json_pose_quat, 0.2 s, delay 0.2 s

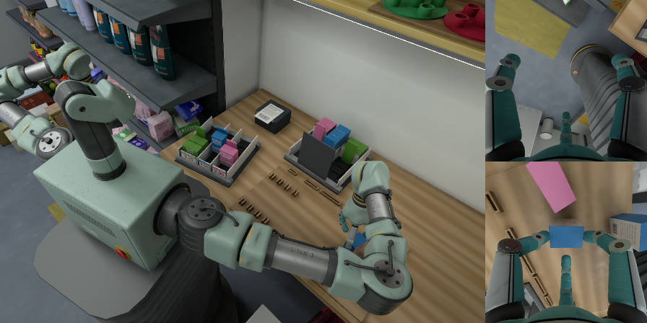R 347 -527 94, -13 -13 -98, -50 86 -5, 52, tips 0 -36 147, 32 19 147, -24 14 146. L 272 400 205, 0 0 -100, 68 -74 0, 142, tips 0 82 147, 71 -41 147, -71 -41 147. Base. Camera -200 -450 929, 57 32 -75, 50 -87 1
{"right": {"position": [0.347, -0.527, 0.094], "rotation": [0.079, 0.258, -0.962, 0.045], "gripper": 0.052, "thumb": [0.000, -0.036, 0.147], "index": [0.032, 0.019, 0.147], "middle": [-0.024, 0.014, 0.146]}, "left": {"position": [0.272, 0.400, 0.205], "rotation": [0.000, 0.932, 0.363, 0.001], "gripper": 0.142, "thumb": [0.000, 0.082, 0.147], "index": [0.071, -0.041, 0.147], "middle": [-0.071, -0.041, 0.147]}, "base": [0.000, 0.000, 0.000]}

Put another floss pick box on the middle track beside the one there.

{"right": {"position": [0.347, -0.527, 0.098], "gripper": 0.030, "thumb": [0.000, -0.024, 0.144], "index": [0.018, 0.009, 0.142], "middle": [-0.018, 0.011, 0.143]}, "left": {"position": [0.272, 0.399, 0.205]}}
